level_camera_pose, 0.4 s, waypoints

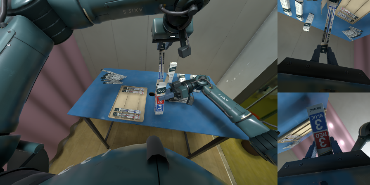R 110 350 332, -94 32 -15, 2 -37 -93, 42. L 98 127 401, 1 69 72, -100 5 -4, 22. Base. Camera 473, 0 70 72, 100 0 0
R527587333406532485502463407042 L525532350501569572400505496022 B500500500

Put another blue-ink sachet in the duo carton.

R528587333406532485502463407041 L525551344501571570400505496020
